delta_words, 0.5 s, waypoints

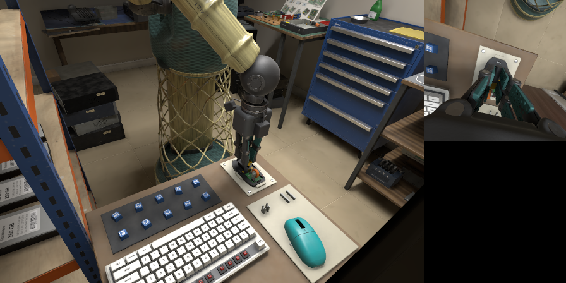R 112 453 518, -1 100 1, 85 0 52, 13. Camera 511, 3 62 78, 100 -4 0

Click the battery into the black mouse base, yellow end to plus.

R down 3 away 1 tipaway 0 close 6
